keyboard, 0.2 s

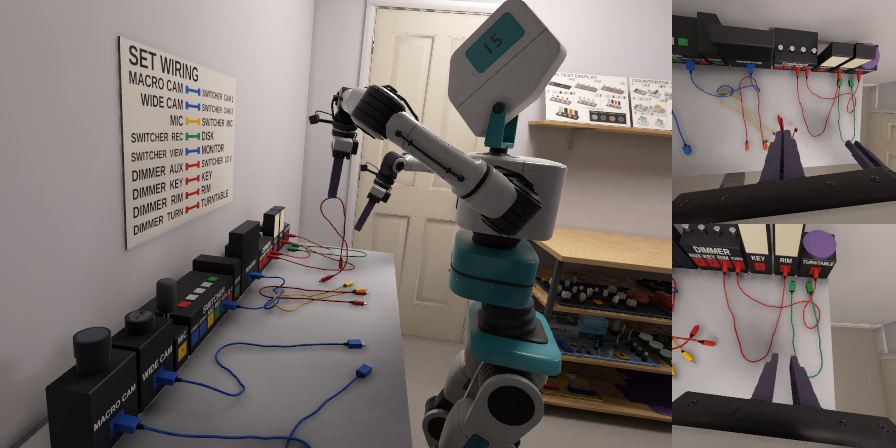R 113 337 1393, -37 93 8, 21 0 98, 21. L 6 183 1133, -9 98 16, -5 -17 98, 2. Base. Camera 468, 2 23 97, 100 -9 0

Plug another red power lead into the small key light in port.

L> d2 f42 s39 k3 l2 x2
